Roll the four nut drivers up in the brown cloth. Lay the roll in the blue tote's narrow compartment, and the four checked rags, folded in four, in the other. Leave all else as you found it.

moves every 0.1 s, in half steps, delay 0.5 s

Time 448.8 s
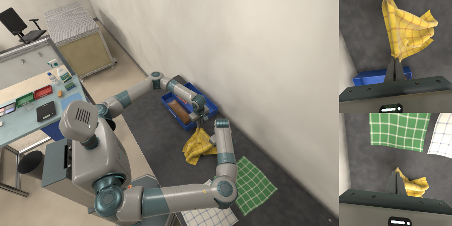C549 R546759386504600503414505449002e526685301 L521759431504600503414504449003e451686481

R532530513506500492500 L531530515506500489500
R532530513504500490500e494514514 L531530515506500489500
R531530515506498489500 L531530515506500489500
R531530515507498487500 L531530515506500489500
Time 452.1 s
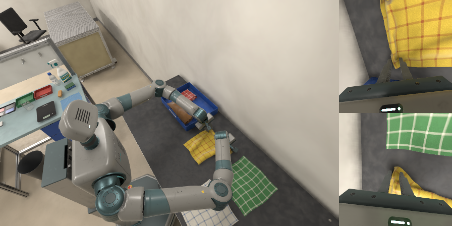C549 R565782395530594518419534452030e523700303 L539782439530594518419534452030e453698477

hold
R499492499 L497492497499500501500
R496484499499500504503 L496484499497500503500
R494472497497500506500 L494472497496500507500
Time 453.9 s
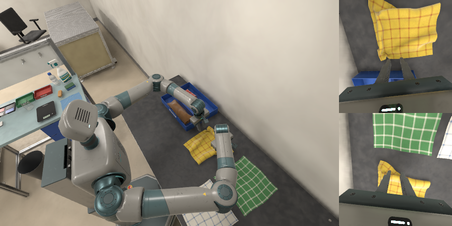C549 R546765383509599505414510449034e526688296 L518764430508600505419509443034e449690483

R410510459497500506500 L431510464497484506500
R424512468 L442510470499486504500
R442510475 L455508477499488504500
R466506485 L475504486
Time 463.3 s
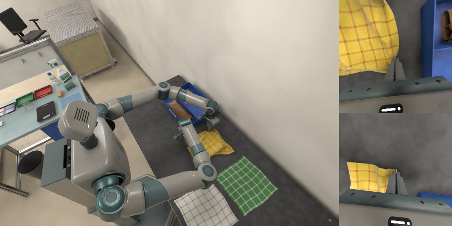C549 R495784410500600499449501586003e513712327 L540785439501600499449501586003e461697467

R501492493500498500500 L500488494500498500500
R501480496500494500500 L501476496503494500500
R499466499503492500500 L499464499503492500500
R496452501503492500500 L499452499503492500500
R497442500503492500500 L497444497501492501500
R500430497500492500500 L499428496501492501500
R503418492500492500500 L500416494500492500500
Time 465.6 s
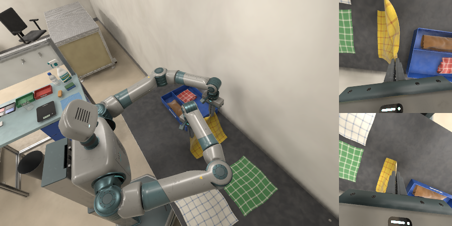C549 R505732397500600501424500565003e525676314 L539732437500600501424500565003e461669472

R553464462499458501500e502486465 L478466488500456500500
R556468465500458500500 L479468487499456501500
R556472468499456499500 L478470486499456501500
R555474471499456499500 L475474486500458500500
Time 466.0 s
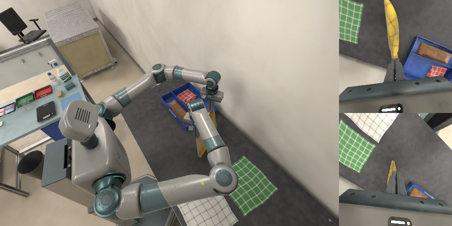C549 R513722389501600501410500545003e526666305 L537721437500600500410500545003e459662473

R557478475499456499500e499482482 L472478486500458500500
R554482481500458500500e497472483 L470482484500458500500
R553488485501458499500e497474486 L472486483499456501500
R551492489501458499500 L471492481500456500500
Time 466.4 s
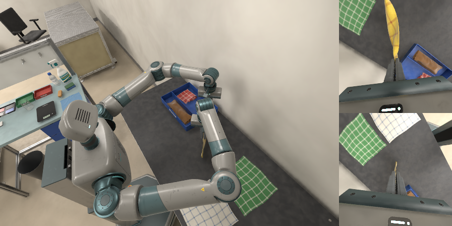C549 R522716383499600500402499521003e526664299 L533716435500600500402500520003e458659474

R550494494500458497500 L472496483500456500500
R550498499499456499500 L471498481500458500500
R547498505499456499500 L471498481499458501500
R545498506500458500500 L471498478499458501500e499496501
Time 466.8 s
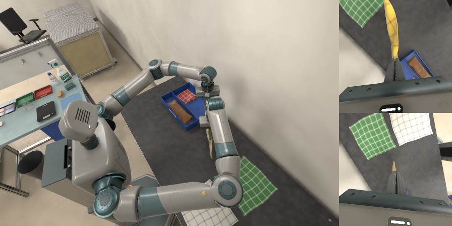C549 R532712379499600500400499495003e526660295 L529712432500600500400500495003e456657476

R535498507501466499500 L475498480500464500500e496490501
R525498506501474499500 L479498484500472500500e500496500
R513498504500484497500 L486498491500484500500e501500499
hold
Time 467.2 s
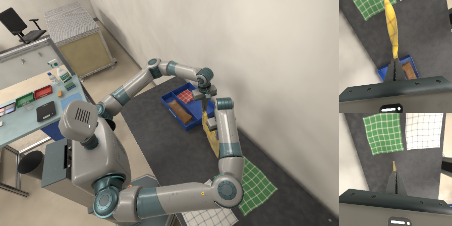C549 R542712378500600500406499466003e526659297 L524712429500600500406501467003e455657477

L496498499
hold
hold
hold
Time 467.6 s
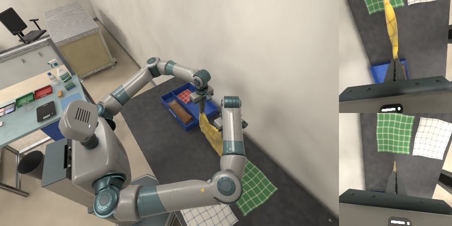C549 R547712380499600500413500451003e526660299 L521712426500600500413501451003e454656478

hold
hold
hold
hold
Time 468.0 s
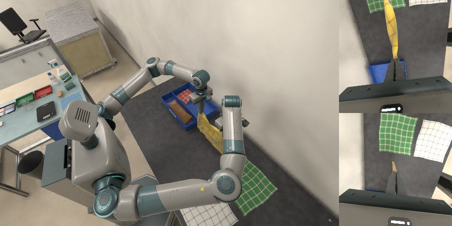C549 R548712380500600500414500449003e526660299 L520712426500600500414500449003e454656478

hold
hold
hold
hold
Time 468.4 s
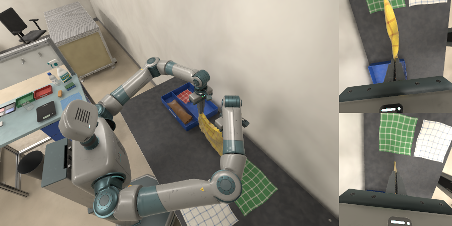C549 R548712380500600500414500450003e526660299 L520712426500600500414500449003e454656478

hold
hold
hold
hold
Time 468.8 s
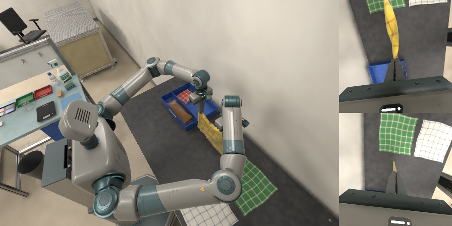C549 R548712380500600500414500450003e526660299 L520712426500600500414500449003e454656478

hold
hold
hold
R504500499 L504500499
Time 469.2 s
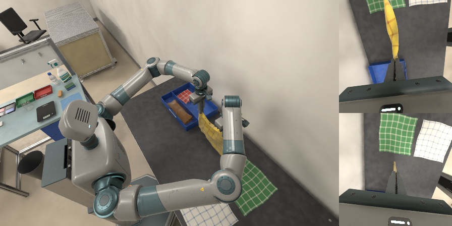C549 R548712380500600500414500450003e526660299 L520712426500600500414500449003e454656478

R510504499 L511504500
R521510499 L520510500
R527516499 L524516502
R525522497 L524524499
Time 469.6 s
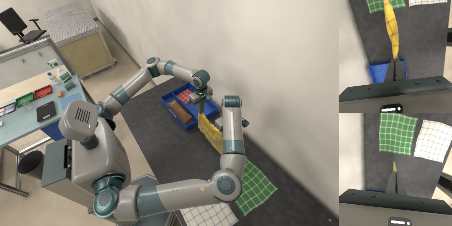C549 R548712380500600500414500450003e526660299 L520712426500600500414500449003e454656478

R518528493 L518528496
R507532490 L507532490
R499534484 L497532486
R490534484 L489534486
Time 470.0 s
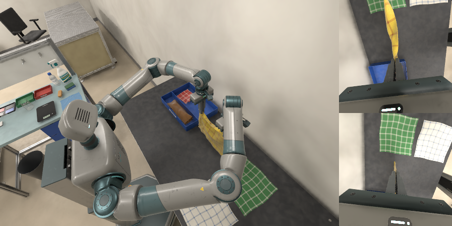C549 R551713380500600500414500450003e526661300 L523713427500600500414500449003e455657476

R483534483 L485534484
R476536484 L476536484
R470536484 L472536483
R466536483e502520479 L466536483
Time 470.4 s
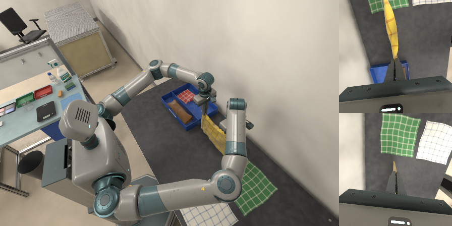C549 R554718379500600500414500450003e526664299 L526718426500600500414500449003e457660475

R465534481501500501500e500518472 L465534481
R462534478 L462532478
R462532478 L462532478
R462532478 L462534478
